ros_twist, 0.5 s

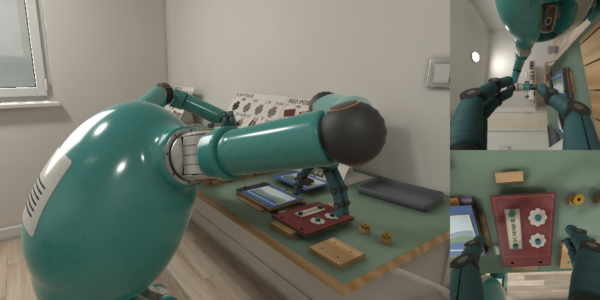R 371 -321 63, 1 1 -100, -3 -100 -1, 126, tips 0 -75 145, 12 73 146, -12 74 146. L 413 131 174, -55 -83 3, 6 -8 -100, 39, tips 0 29 146, 12 -28 146, -12 -28 147. Base. Camera -255 -822 378, 55 80 -24, 83 -56 0

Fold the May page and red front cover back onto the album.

right_twist: {linear: {x: 0.000, y: 0.000, z: -0.020}, angular: {x: 0.01, y: 0.02, z: 0.00}}
right_gripper: {position: 0.126}
right_thumb: {thumb_x: 0.000, thumb_y: 0.000, thumb_z: 0.000}
right_index: {index_x: 0.000, index_y: 0.000, index_z: 0.000}
right_middle: {middle_x: 0.000, middle_y: 0.000, middle_z: 0.000}
left_twist: {linear: {x: 0.000, y: 0.000, z: 0.000}, angular: {x: 0.00, y: 0.00, z: 0.00}}
left_gripper: {position: 0.039}
left_thumb: {thumb_x: 0.000, thumb_y: 0.000, thumb_z: 0.000}
left_index: {index_x: 0.000, index_y: 0.000, index_z: 0.000}
left_middle: {middle_x: 0.000, middle_y: 0.000, middle_z: 0.000}
cmd_vel: {linear: {x: 0.000, y: 0.000}, angular: {z: 0.000}}
